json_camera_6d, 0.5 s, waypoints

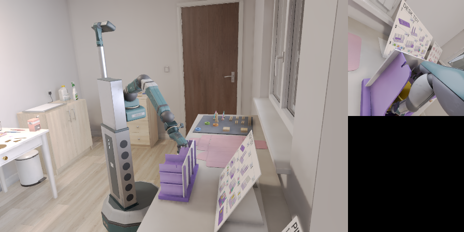R 52 220 1301, 11 98 18, 46 11 -88, 48, tips 15 3 124, 15 89 126, 6 44 71. Base. Camera 669, -5 -96 -28
{"arm": {"position": [0.052, 0.220, 1.301], "rotation": [0.878, -0.184, 0.442, 0.465, 0.110, -0.879], "gripper": 0.048, "thumb": [0.015, 0.003, 0.124], "index": [0.015, 0.089, 0.126], "middle": [0.006, 0.044, 0.071]}, "base": [0.000, 0.000, 0.000]}

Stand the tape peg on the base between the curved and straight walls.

{"arm": {"position": [0.049, 0.173, 1.287], "rotation": [0.878, -0.185, 0.442, 0.465, 0.110, -0.879], "gripper": 0.047, "thumb": [0.015, 0.004, 0.124], "index": [0.015, 0.089, 0.126], "middle": [0.006, 0.044, 0.074]}, "base": [0.000, 0.000, 0.000]}
